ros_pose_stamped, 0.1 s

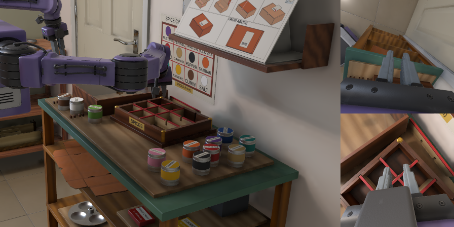R 624 -120 947, 39 45 -81, 84 -53 11, 26. L 479 395 1004, 20 7 -98, 98 8 20, 18. Base. Camera -349 -1414 1466, 59 73 -35, 79 -61 5
right_pose: {position: {x: 0.6243, y: -0.1203, z: 0.9469}, orientation: {x: -0.822, y: -0.476, z: -0.295, w: 0.102}}
right_gripper: {position: 0.0257}
left_pose: {position: {x: 0.4788, y: 0.3949, z: 1.0041}, orientation: {x: 0.670, y: 0.735, z: 0.093, w: 0.048}}
left_gripper: {position: 0.0180}
base: {forward: 0.0000, left: 0.0000, turn_left: 0.000}

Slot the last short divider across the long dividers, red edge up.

right_pose: {position: {x: 0.6856, y: -0.1214, z: 0.9453}, orientation: {x: -0.725, y: -0.599, z: -0.332, w: 0.072}}
left_pose: {position: {x: 0.4790, y: 0.3950, z: 1.0037}, orientation: {x: 0.670, y: 0.735, z: 0.093, w: 0.048}}
